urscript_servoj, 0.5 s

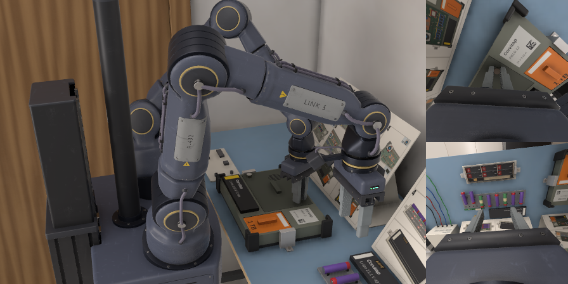R joints 8 4 -4 105 -21 68 -4, 375 -342 242, 0 0 -100, 0 100 0, 60. L joints -28 48 -4 103 -23 40 162, 426 24 62, 0 0 -100, -89 -46 0, 14. Torso joints 537. Base. Camera -84 -1099 845, 21 87 -45, 97 -25 -3
servoj([0.1341, 0.0718, -0.0722, 1.8357, -0.3613, 1.1802, -0.0782]) # right
rq_move(116) # right
servoj([-0.4937, 0.8295, -0.0717, 1.8004, -0.4091, 0.7035, 2.8325]) # left
rq_move(222) # left
set_torso([0.537])
set_base([0.000, 0.000, 0.0000])

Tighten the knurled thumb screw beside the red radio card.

servoj([0.1340, 0.0711, -0.0722, 1.8365, -0.3614, 1.1799, -0.0779]) # right
servoj([-0.3726, 0.8321, 0.0912, 1.8022, -0.5831, 0.7527, 1.9957]) # left
rq_move(254) # left
set_base([0.000, 0.000, 0.0003])
